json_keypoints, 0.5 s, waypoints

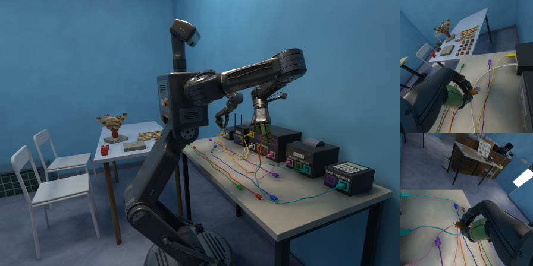R 317 -273 187, 10 -15 -98, -69 -72 4, 6, tips 14 36 124, 25 56 126, 7 57 125, -10 43 56, -22 42 51. L 349 203 157, 12 14 -98, 60 -80 -4, 6, tips 15 -36 124, 25 -57 126, 7 -57 125, -10 -43 56, -22 -42 51. Base. Camera -274 -994 444, 35 91 -24, 93 -37 -5
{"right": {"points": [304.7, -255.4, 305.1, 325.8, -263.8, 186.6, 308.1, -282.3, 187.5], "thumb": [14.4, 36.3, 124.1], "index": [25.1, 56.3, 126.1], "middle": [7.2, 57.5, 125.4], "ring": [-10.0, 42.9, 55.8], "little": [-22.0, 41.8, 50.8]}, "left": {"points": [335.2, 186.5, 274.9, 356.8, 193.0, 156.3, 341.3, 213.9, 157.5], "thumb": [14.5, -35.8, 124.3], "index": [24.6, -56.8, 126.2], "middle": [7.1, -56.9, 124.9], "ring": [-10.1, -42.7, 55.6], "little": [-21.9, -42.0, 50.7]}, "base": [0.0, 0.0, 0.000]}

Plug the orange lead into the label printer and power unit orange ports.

{"right": {"points": [317.4, -196.7, 304.8, 337.6, -201.7, 186.2, 329.1, -219.8, 187.2], "thumb": [17.9, 60.9, 114.2], "index": [21.2, 42.2, 120.2], "middle": [5.8, 46.3, 119.7], "ring": [-9.9, 42.5, 55.9], "little": [-21.5, 41.6, 50.9]}, "left": {"points": [359.3, 180.7, 185.4, 380.4, 183.8, 66.9, 374.6, 202.9, 68.0], "thumb": [17.5, -61.9, 113.8], "index": [21.5, -42.8, 121.2], "middle": [5.1, -46.5, 119.9], "ring": [-10.2, -42.7, 55.6], "little": [-21.3, -41.3, 51.2]}, "base": [0.1, 0.0, 0.000]}
